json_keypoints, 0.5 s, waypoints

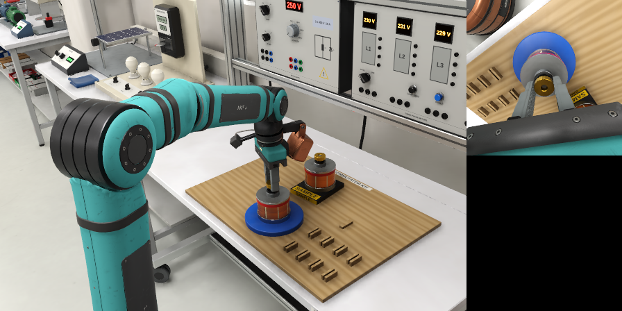R 541 342 126, 0 0 -100, 16 99 0, 31. Camera 30 -612 796, 35 81 -47, 90 -44 -9
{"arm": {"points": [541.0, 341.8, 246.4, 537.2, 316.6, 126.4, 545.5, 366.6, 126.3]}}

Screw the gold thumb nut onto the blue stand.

{"arm": {"points": [540.7, 342.4, 245.7, 534.2, 334.4, 125.7, 547.4, 349.4, 125.7]}}
